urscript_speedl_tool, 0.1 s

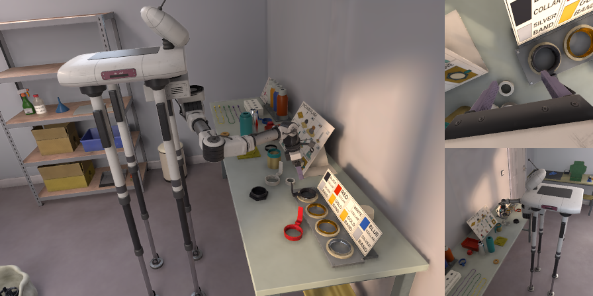R 304 772 1191, 24 97 -8, -8 -6 -99, 89. Base. Camera 1669, -4 46 89, 100 8 0

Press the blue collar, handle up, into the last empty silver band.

speedl(in_tool([-0.042, -0.150, -0.081, -0.05, 0.41, 0.34]), a=5)
rq_move(48)
set_base([0.000, 0.000, 0.00])
